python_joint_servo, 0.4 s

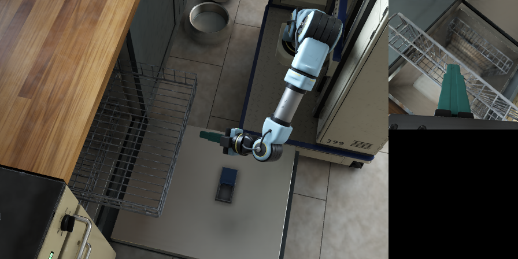R joints -3 38 -14 94 -54 73 87, 664 -394 622, -26 -83 -50, 83 8 -56, 0. Torso joints 233. Camera 1310 -268 1934, -44 -11 -89, -24 97 0
arm.servo_j([-0.061, 0.667, -0.249, 1.634, -0.935, 1.267, 1.521])
arm.gripper.move(0.000)
torso.move(0.233)

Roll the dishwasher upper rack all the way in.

arm.servo_j([-0.041, 0.676, -0.256, 1.624, -0.942, 1.247, 1.507])
